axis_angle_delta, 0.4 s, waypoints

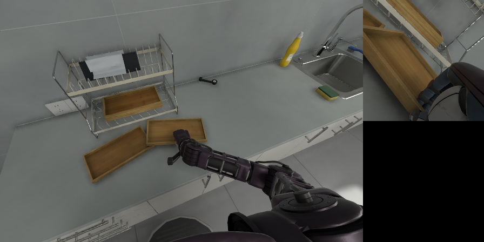R 472 -102 827, 28 0 -96, 96 6 28, 2, tips 13 30 104, 17 45 105, 5 43 104, -11 40 102, -24 41 92. Base. Head -16 52. Camera 122 -23 1438, 59 -17 -79, -27 -96 0

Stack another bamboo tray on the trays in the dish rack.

position: -3.0 -0.3 0.3; rotation: -0.14 0.09 0.99 2.2; gripper: 0.0; thumb: 0.2 2.5 -1.2; index: -0.1 -1.8 -0.8; middle: -0.1 -0.8 -0.4; ring: 0.1 -0.4 -0.2; little: 0.0 -0.1 0.0
base: 0.0 0.0 0.0
